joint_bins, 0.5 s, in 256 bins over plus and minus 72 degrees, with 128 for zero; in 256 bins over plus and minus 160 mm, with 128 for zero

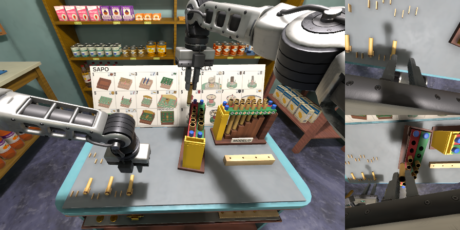R joints 105 -2 -111 30 -60 96 17, 583 -63 310, -7 4 -100, 22 -97 -6, 13. L joints 94 35 -115 118 -108 70 -95, 390 123 119, 17 4 -99, -3 -100 -4, 25. Torso joints 478. Base. Head 0 39. Camera 126 0 552, 78 0 -63, 0 -100 0

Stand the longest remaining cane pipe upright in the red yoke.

129 146 118 157 125 109 134 23 118 133 124 114 138 118 113 58 129 128 128 128 128 128
